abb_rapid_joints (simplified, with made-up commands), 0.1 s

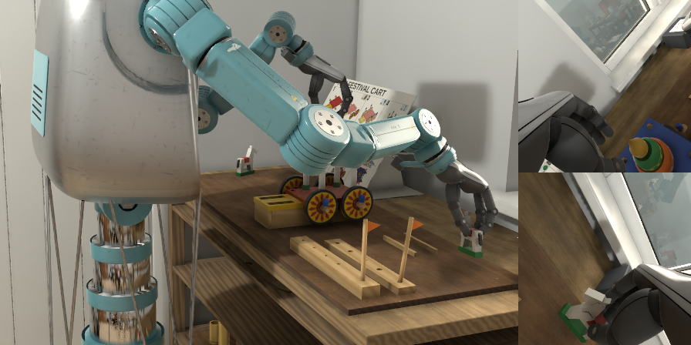R joints 46 34 -43 76 13 -67 28, 603 -357 844, -2 -36 -93, 100 -5 0, 11, tips 15 33 124, 21 59 125, 4 60 125. L joints 41 2 -33 114 7 -104 24, 498 47 1011, 7 -1 -100, -97 23 -7, 31, tips 15 -24 125, 21 -70 126, 4 -70 125. Torso joints 336. Base. Camera -366 -1599 1307, 38 90 -23, 92 -38 2
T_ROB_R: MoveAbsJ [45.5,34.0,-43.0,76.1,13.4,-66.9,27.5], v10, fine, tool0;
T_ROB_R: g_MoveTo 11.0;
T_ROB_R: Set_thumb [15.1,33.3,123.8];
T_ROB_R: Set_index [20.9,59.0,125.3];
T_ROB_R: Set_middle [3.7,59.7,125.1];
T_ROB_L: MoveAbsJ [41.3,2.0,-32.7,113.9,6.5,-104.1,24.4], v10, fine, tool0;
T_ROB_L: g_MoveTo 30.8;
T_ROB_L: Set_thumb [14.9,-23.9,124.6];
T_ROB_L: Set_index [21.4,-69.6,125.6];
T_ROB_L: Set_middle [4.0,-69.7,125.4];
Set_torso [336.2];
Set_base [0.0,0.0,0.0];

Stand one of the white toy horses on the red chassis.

T_ROB_R: MoveAbsJ [42.6,38.8,-43.9,90.9,16.2,-71.8,24.5], v600, fine, tool0;
T_ROB_R: g_MoveTo 0.0;
T_ROB_R: Set_thumb [16.3,48.7,118.6];
T_ROB_R: Set_index [20.3,48.6,121.7];
T_ROB_R: Set_middle [4.0,54.6,123.1];
T_ROB_L: MoveAbsJ [40.3,6.9,-33.1,115.4,4.9,-103.1,32.5], v200, fine, tool0;
T_ROB_L: g_MoveTo 32.1;
T_ROB_L: Set_thumb [15.0,-23.0,124.6];
T_ROB_L: Set_index [21.4,-70.1,125.6];
T_ROB_L: Set_middle [4.1,-70.2,125.4];
Set_base [-0.2,-0.2,0.0];
